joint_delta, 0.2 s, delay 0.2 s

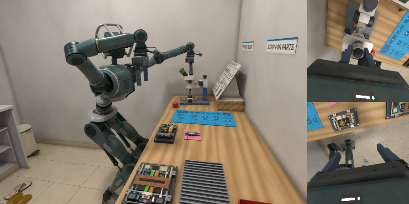R joints -2 126 28 106 -48 100 -150, 336 -343 332, 0 0 -100, 0 -100 0, 110. L joints 118 44 -101 56 -79 105 -163, 552 395 281, 4 1 -100, 9 -100 -1, 35. Torso joints 264. Base. Camera 600 -1190 484, -23 93 -29, 97 23 -5

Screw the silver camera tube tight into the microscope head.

L499497498498499502502515 B500500500
